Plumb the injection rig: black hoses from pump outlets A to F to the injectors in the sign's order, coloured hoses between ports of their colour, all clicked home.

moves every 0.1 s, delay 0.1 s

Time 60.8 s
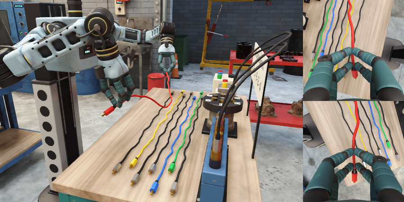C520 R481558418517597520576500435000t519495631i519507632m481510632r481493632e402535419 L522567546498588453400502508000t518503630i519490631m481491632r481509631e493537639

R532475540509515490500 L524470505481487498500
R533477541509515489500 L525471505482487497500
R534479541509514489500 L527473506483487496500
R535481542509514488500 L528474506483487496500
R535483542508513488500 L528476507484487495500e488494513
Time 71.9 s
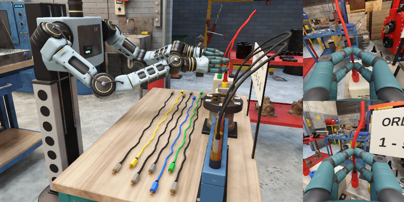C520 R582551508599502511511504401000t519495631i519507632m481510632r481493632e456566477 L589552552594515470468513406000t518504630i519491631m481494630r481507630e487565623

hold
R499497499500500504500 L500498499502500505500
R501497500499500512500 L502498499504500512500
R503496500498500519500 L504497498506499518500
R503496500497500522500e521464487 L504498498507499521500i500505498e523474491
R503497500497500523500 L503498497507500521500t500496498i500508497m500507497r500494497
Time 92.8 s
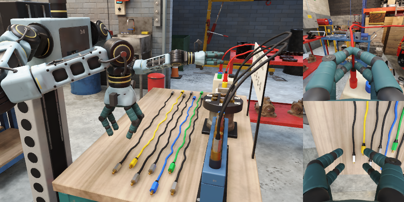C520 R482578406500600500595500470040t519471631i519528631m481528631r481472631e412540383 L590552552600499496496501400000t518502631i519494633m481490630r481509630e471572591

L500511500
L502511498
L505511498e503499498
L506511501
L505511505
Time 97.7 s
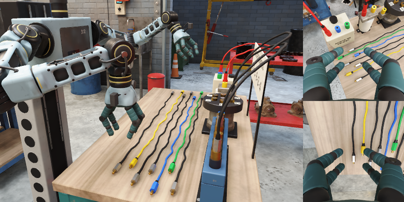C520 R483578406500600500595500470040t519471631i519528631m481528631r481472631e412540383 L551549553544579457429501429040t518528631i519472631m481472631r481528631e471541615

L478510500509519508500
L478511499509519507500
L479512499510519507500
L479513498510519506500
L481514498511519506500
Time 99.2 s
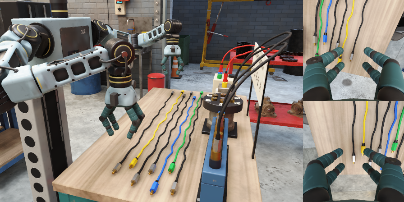C520 R483578406500600500595500470040t519471631i519528631m481528631r481472631e412540383 L529571551499599488400500509040t518528631i519472631m481472631r481528631e478541610

L496517499510516498500e506499495
L497514499508513498500
L498508500505508499500
hold
hold
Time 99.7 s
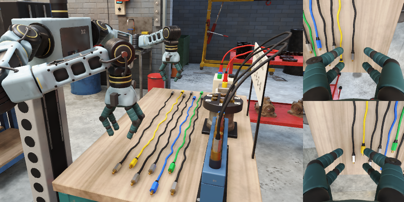C520 R483578406500600500595500470040t519471631i519528631m481528631r481472631e412540383 L528577551500600500404500529040t518528631i519472631m481472631r481528631e480541609

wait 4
R500499501
hold
hold
hold
R498506500t500505500i500495500m500494500r500505500 L499506499t500494500i500506500m500506500r500494500
R498513500500499500500t500511500i500489500m500488500r500511500 L500513499t500488500i500512500m500512500r500488500
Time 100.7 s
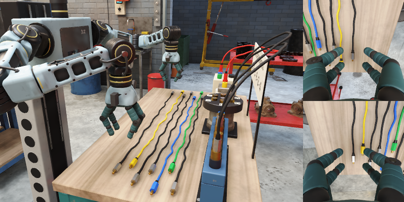C520 R483578407500600500595500470040t519471631i519528631m481528631r481472631e412540383 L528577551500600500404500529040t518528631i519472631m481472631r481528631e480541609

R498520499t500512500i500489500m500488500r500511500 L500520499t500488500i500512500m500512500r500488500
R498522499500498500500t500510500i500489500m500493500r500510500 L500523499t500497500i500503500m500503500r500497500
R499523499t500508497i500487496m500487495r500513496 L499525498t500490497i500515495m500515495r500485495
R498523500500498500500t500503500i500497500m500496500r500503500 L499525498t500496500i500504500m500504500r500496500
R498523500500498500500t500509497i500487495m500485495r500513495 L499525499t500488496i500517493m500517493r500483493
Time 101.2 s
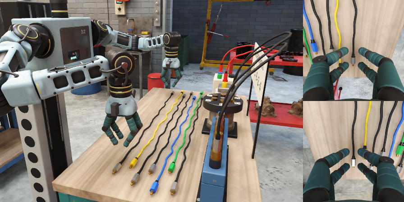C520 R483585406500600500596500471012t519486630i519514630m481515630r481486630e411542383 L528585551500600500404500529017t518516631i519484630m481484630r481516631e479543608

R498523500t500518491i500474485m500473485r500526485 L499524499t500501501i500498502m500498502r500502502
R499521500500499499500t500502500i500495499m500495499r500505499 L499522499
R499519500500499499500t500493504i500509505m500509504r500492504 L499519500
R499517500 L499517500
R499515500t500495502i500508503m500507502 L499516501
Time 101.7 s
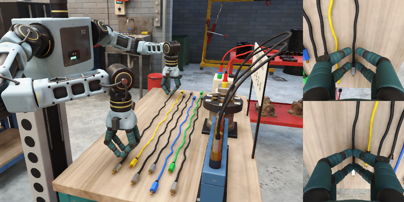C520 R483595406500600500596500473000t519491629i519506628m481507629r481492629e409544383 L528595550500600500404500529009t518513631i519488631m481488631r481512631e478546608

R499515501t500499500i500503501m500503501 L499516500
R499515501r500499500 L499515500
R499511501 L499513500
Rt500505500i500495500m500495500r500504500 Lt500497500i500504500m500505500r500496500
Rm500495500 Lt500497501m500504500r500497501
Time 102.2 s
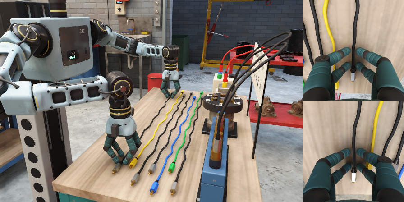C520 R482599406502600500596498474011t518487631i519514631m481514631r481488630e409546384 L528599550501600500404501529010t518512630i519486631m481486631r481512630e478547608

hold
Rt500504501i500494500m500495500r500504501 Lt500496501i500505500m500505500r500496501
Rt500504501m500494500 Lt500496500i500505500m500505500r500496500
Rt500505500i500494499r500504500 Lt500496500r500496500
Rt500506500i500493499m500494499r500505500 Lt500495500i500505500m500505500r500495500
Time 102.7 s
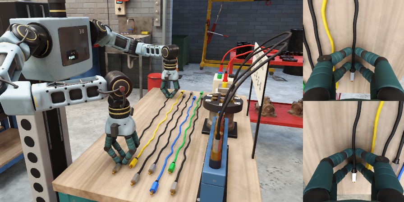C520 R482599406502600500596498474001t518493631i519510632m481512632r481492631e409546384 L527599550501600500404501530002t518509631i519491631m481488631r481509631e478547608

Rt500506499m500493499r500506500 Li500505500m500506500
Rt500507499i500492499 Lt500495500i500506500
Rm500494499 Lt500494499i500507499m500507499r500494499
Rt500510495i500485493m500485494r500513494 Lt500493499i500508499m500508499r500493499
Rt500523486i500466478m500466479r500532479 Lt500497499i500503499m500508499
Rt500533475i500453460m500453461r500544460 Lm500509499r500492499
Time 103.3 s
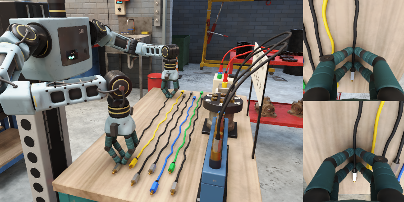C520 R482599406502600500596498474000t518495633i519510633m481512633r481493632e409546384 L527599550501600499404501529000t518508632i519492633m481490633r481509632e478547608

Rt500536472i500451454m500451455r500547454 Lt500490496i500513494m500513494r500488494
Rt500535472 Lt500477487i500532480m500532480r500469480
Lt500467477i500545461m500545461r500455462
R502508499 L502510500t500464473i500548454m500548454r500452455
R502501499 L501503500
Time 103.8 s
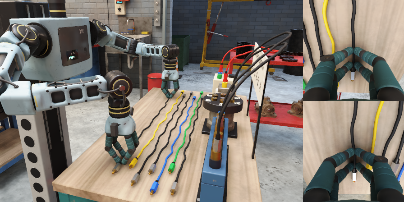C520 R482599406502600500596498473000t518496632i519510632m481511632r481494632e409546384 L528599550501600500404501529000t518506631i519493632m481491633r481509632e478548608

R502491499 L501493500t500466474
R502478499 L501480500
R500472500 L500474500
L497479501
R497491501 L497490501
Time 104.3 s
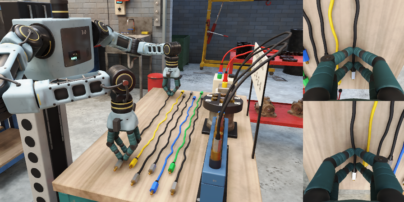C520 R483594406500600500596500474000t518496632i519510633m481511633r481494632e409544383 L529594550500600500404500529000t518506631i519493632m481491632r481508632e478546608

hold
R500500500
hold
hold
hold
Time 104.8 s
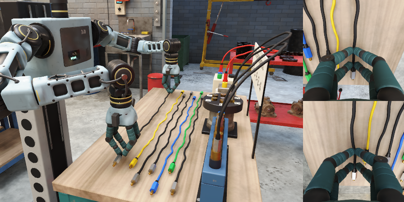C520 R483592406500600500596500474000t518496632i519510633m481511633r481494632e410544383 L528592550500600500404500529000t518506631i519493632m481491632r481508632e479545608

hold
L499501500
hold
hold
hold
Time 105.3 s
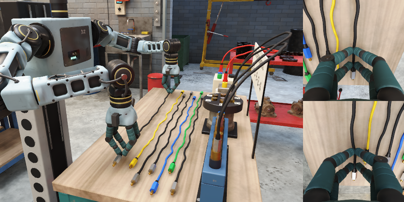C520 R483591406500600500596500474000t518496632i519510633m481511633r481494632e409544383 L528592550500600500404500529000t518506631i519493632m481491632r481508632e479545608

R499493500502502499500 L499491500498498500500
R499486500505505499500 L499482500496495501500
R500478499509508497500 L500472499493492501500
R502474498512510496500 L500467497491489502500
R504471498514513495500 L501463494488488502500
R507469498515514494500 L501460490487486502500
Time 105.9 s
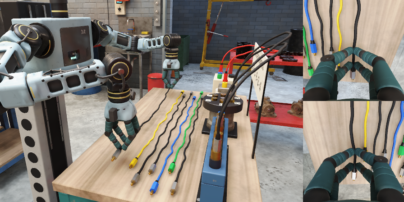C520 R483587406503600507595500468000t518496632i519510633m481511633r481494632e408542382 L528586550499600495403500523000t518506631i519493632m481491632r481508632e478543609

R509468497515516492500 L502460486486486502500
R511467498515516491500 L502461483486485501500
R513468497515516491500 L503463480485485500500
R515468498514516491500 L503465478485486499500
R516469498513516490500 L504467475485486499500
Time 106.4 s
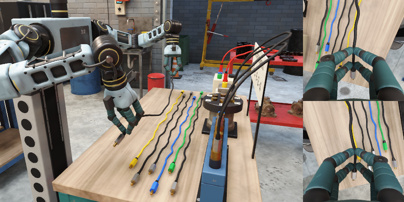C520 R488571405519594528584500446000t518496632i519510633m481511633r481494632e403538381 L529567543501596473400501500000t518506631i519493632m481491632r481508632e479541610

R517469498513516489500e493492498 L504469473485487498500e506499494
R519470499512515488500e493492498 L505471470485487498500e507500493
R520470499511515488500 L505474469486487497500
R521471500510515488500 L506476467486487496500
R522472500510516488500 L507478466486487496500
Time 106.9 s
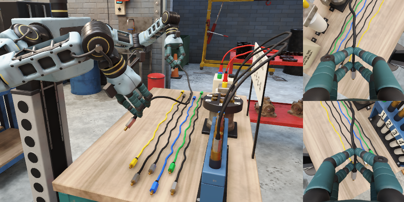C520 R495559405538584538570500429000t518496632i519510633m481511633r481494632e401535380 L531555532509589456402501482000t518506631i519493632m481491632r481508632e482541607

R522474501509516487500 L507479464486488495500
R523475502509515487500 L507481464486489495500
R523477503508515487500 L508484463486489494500
R523479503507515487500 L508486463486490493500
R524481503506515486500 L509487462486490493500
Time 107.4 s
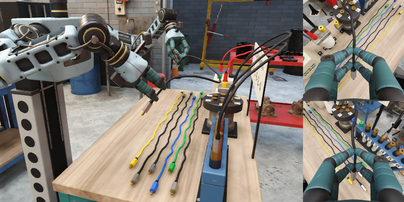C520 R506547405561570537552500415000t518496632i519510633m481511633r481494632e400535380 L535546516524578442407501463000t518506631i519493632m481491632r481508632e486544601

R523482503505514486500 L509489461487490492500
R523485504505514486500 L510490460487490492500
R523487504504514486500 L510493460487491492500
R523491504504514487500 L511494461487492492500
R523493505503514487500 L512496461488492491500
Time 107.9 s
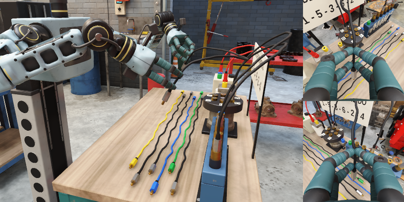C520 R518539406582552525530499405000t518496632i519510633m481511633r481494632e402537381 L541540497542561433415502448000t518506631i519493632m481491632r481508632e490549592

R523496505502514487500 L513498461488492491500
R523498504501514487500 L514500461488492490500
R522501503501514487500 L514502461489493490500
R522503502501513487500 L515504461489493490500
R522505502500513487500 L516506462489493490500
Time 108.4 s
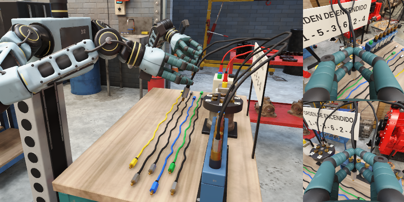C520 R529537406593534509509499400000t518496632i519510633m481511633r481494632e408543383 L547539479556542429421502438000t518506631i519493632m481491632r481509632e492556579

R522507501499514488500 L517508463489493489500
R522510500499514488500 L519511464490494489500e493518467
R522512499499514489500e523535527 L520512466490494489500e491517466
R522513499498514489500e522534530 L519514469490494489500e489517466
R520513498497514490500 L518515473490494489500
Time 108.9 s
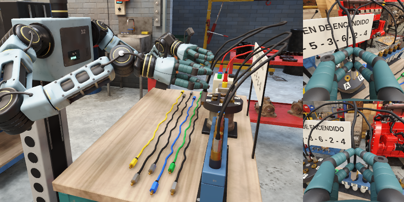C520 R539540406598517490490499401000t518496632i519510632m481511633r481494632e416558391 L555541462568522430428502431000t518506631i519493632m481491632r481509632e490563564

R517512498498513491500 L515515478492495490500
R514511498498511493500 L514514483494496492500
R511509499498508495500 L511512488496497494500
R509507499498506496500 L509510492497497496500
L505507496498498497500
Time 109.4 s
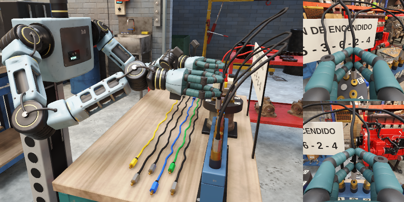C520 R547545404596505473473499404000t518496632i519509632m481511633r481494632e424569403 L563546452574504433433502426000t518506631i519493632m481491632r481509632e484569552

hold
hold
hold
L499499501
hold
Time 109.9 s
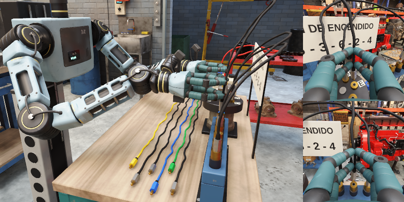C520 R548546404595502470470498405000t518496632i519509632m481511633r481494632e425570406 L564548451575501434434503425000t518506631i519493632m481491632r481509632e482571549

hold
R500499502 L499498502
hold
hold
hold
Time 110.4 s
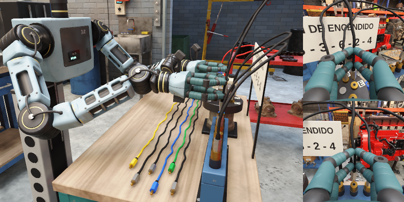C520 R549546404595502470470498405000t518496632i519509632m481511633r481494632e425570406 L564548451575501434434503425000t518506631i519493632m481491632r481509632e483571549

hold
hold
hold
hold
hold
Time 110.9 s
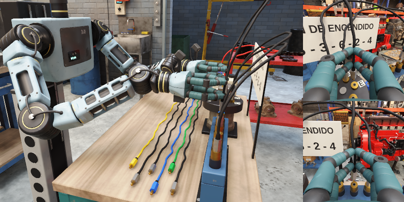C520 R549546404595502470470498405000t518496632i519509632m481511633r481494632e426570406 L564548451575501434434503425000t518506631i519493632m481491632r481509632e483571549

hold
hold
hold
hold
R499501501500500502500 L500501500501500502500
R500503501499500504500 L500503499503500505500
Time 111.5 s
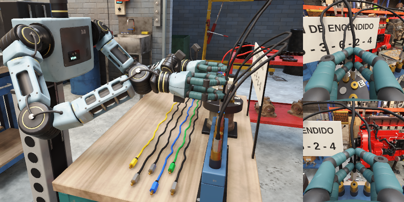C520 R549546404595502470470498405000t518496632i519509632m481511633r481494632e426570406 L564548451575501434434503425000t518506631i519493632m481491632r481509632e483571549

R500505501499500505500 L500505499504500507500
R501505501499500506500 L499505500504500507500
R500504501499500504500 L499504500502500505500
R500503501 L499503501
R499504501 L499504501
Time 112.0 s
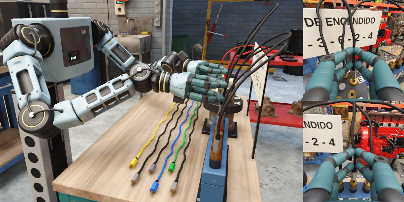C520 R549548404595508470470495405000t518496632i519510632m481511633r481494632e426569405 L564550451575510435434501425000t518506631i519493632m481491632r481509632e485568549

R499505501 L499505501
R499507501 L499506501e501499502
R500507500 L500507500e501499501
R500506500 Le501499501
hold
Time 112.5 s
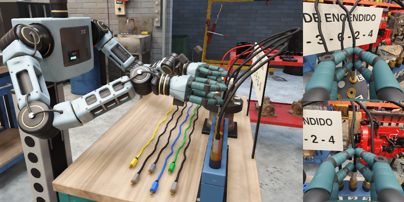C520 R549550404595508470470495405000t518496632i519510632m481511633r481494632e426570406 L564552451575511434434500425000t518506631i519493632m481491632r481509632e485569549

L501503500501500501500
hold
L501503501
hold
hold
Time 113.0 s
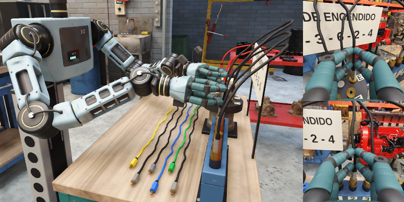C520 R549550404595508470470495405000t518496632i519510632m481511632r481494632e426570406 L564553450575511434434500425000t518506631i519493632m481491632r481509632e485568549

hold
hold
hold
hold
hold
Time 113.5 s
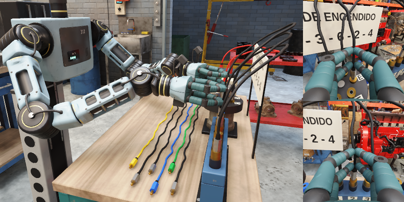C520 R549550404595508470470495405000t518496632i519510632m481511632r481494632e426570406 L564553451575511434434500425000t518506631i519493632m481491632r481509632e485568549

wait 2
R500505501 L500505501
R500507501 L501507501
R501510501 L502510501
R502511500 L503512500
R504513499 L504513499
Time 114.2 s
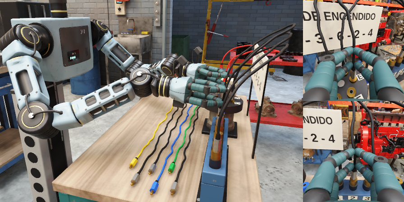C520 R549551404595508470470495405000t518496632i519510632m481511632r481494632e426570406 L564553451575511434434500425000t518506631i519493632m481491632r481509632e485569549

R504514498e500500500 L504514499
R503514498 L503514499
R501514498 L502514500
R503513499 L502513498
R506513500 L505513496
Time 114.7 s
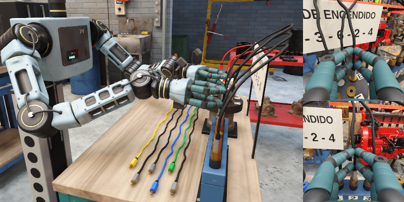C520 R549552404595506470470494405000t518496632i519510632m481511632r481494632e426570407 L564554451575509434434500425000t518506631i519493632m481491632r481509632e484569549

R508510498 L507513497
R507510496 L508513500
R504511495 L507513503
R503511495 L506514504
R503511497 L504514502
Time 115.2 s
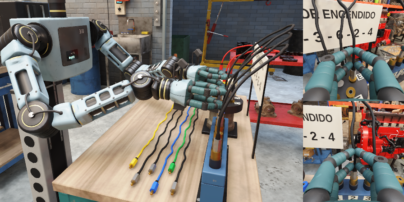C520 R549553404595507470470495405000t518496632i519510632m481511632r481494632e426570407 L564554450575509434434500425000t518506631i519493632m481491632r481509632e484569548

R503510499 L502511499
R502506500 L501506498
R500502500 L500502500
R499498501 L499498501
R497495502 L498495502
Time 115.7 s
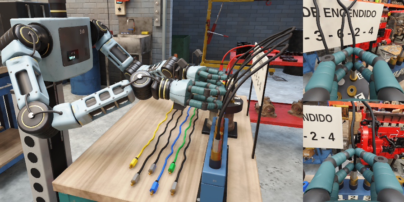C520 R549553404595507470470495405000t518496632i519510632m481511632r481494632e426571407 L564555451575510434434500425000t518506631i519493632m481491632r481509632e484569549

R497495502 L497495502
hold
hold
hold
hold
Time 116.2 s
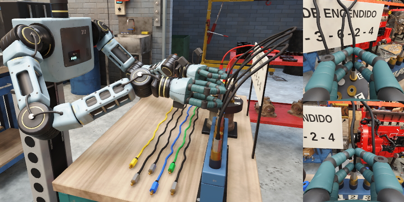C520 R549552404595509470470495405000t518496632i519509632m481511632r481494632e425570406 L564554451575512435434500425000t518506631i519493632m481491632r481509632e484569550

R500496501502500507500 L500497501505500505500
R502496500504500514500t500534473i500452455m500452456r500546455 L502496499510500511500t500467474i500547455m500547455r500453455
R503496500506500520500t500526482i500460469m500460470r500538469e522474487 L503496498514500516500t500474482i500539469m500539469r500461469
R502496500506500521500t500509493i500480489m500479489r500517489 L502496499514500517500t500491494i500517489m500518489r500482489e522468491
R497496502505499518500t500489499i500505498m500504498r500492498 L497496503512500514500t500510499i500492498m500494498r500506498
